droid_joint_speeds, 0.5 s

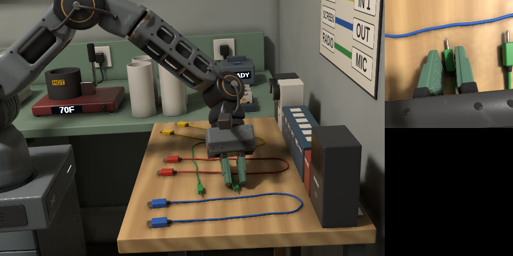R joints 1 43 90 -45 54 115, 576 -121 21, 3 -57 -82, -100 -6 0, 19. Torso joints 406. Camera 486 -998 442, 1 94 -33, 100 -4 -7

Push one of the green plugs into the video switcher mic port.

[-0.02, -0.01, 0.00, 0.02, 0.03, -0.01, 1.00, 0.000]
